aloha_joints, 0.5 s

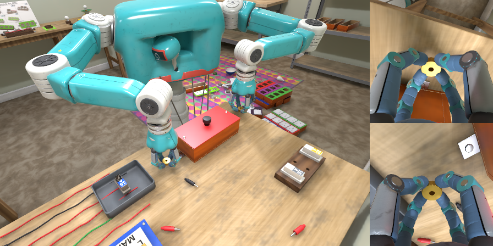R joints 79 41 -72 84 -95 86 -159, 518 -156 36, 0 0 -100, 79 61 0, 17, tips 0 -14 122, 15 0 122, 0 16 122, -15 0 122. L joints 68 52 -66 124 -100 92 167, 365 174 38, 0 0 -100, 12 99 0, 17, tips 0 15 121, 15 0 121, 0 -16 122, -15 0 122. Torso joints 375. Base. Camera 914 -197 481, -76 20 -62, 30 95 -6
[1.185, 0.913, -1.146, 2.156, -1.747, 1.600, 2.907, 0.14, 0.000, 0.015, 0.121, 0.015, 0.000, 0.121, 0.000, -0.016, 0.122, -0.015, 0.000, 0.122, 1.373, 0.708, -1.257, 1.468, -1.662, 1.497, -2.770, 0.14, 0.000, -0.014, 0.122, 0.015, 0.000, 0.122, 0.000, 0.016, 0.122, -0.015, 0.000, 0.122, 0.375, 0.000, 0.000, 0.000]

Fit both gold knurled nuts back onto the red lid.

[1.372, 0.756, -1.084, 1.994, -1.602, 1.704, 2.895, 0.02, 0.000, -0.013, 0.099, -0.023, 0.000, 0.086, 0.000, 0.024, 0.085, 0.024, 0.000, 0.084, 1.497, 0.669, -1.206, 1.568, -1.575, 1.607, -2.729, 0.02, 0.000, 0.014, 0.099, -0.026, 0.000, 0.084, 0.000, -0.023, 0.086, 0.026, 0.000, 0.084, 0.375, 0.000, 0.000, 0.000]
